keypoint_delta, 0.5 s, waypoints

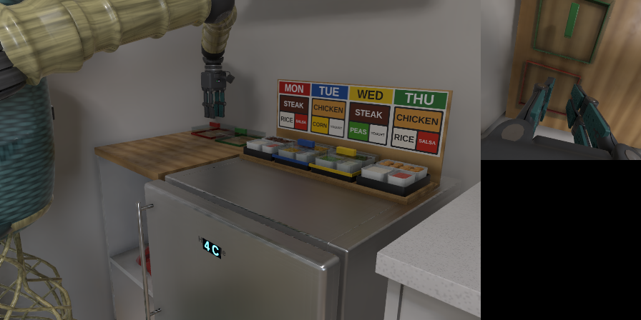R -97 224 1433, 0 100 0, -73 0 -68, 32. Base. Camera 315, 0 27 96, 100 1 0

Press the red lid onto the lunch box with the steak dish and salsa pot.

R497506539501499502501500502 B500500500
